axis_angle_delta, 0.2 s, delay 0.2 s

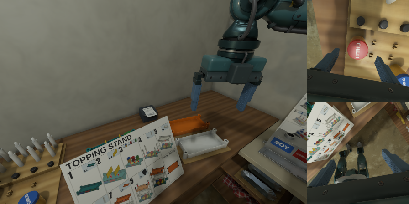R 383 -163 1264, 0 0 -100, 0 -100 0, 110. L 322 657 936, 0 0 -100, 35 -94 0, 85. Base. Camera 119 0 1432, 86 1 -51, 1 -100 0

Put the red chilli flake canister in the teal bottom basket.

right position: 0.0 0.0 0.0
left position: 0.3 0.2 -3.6; rotation: -0.16 0.95 -0.27 0.1; gripper: 6.9
base: 0.0 0.0 0.0
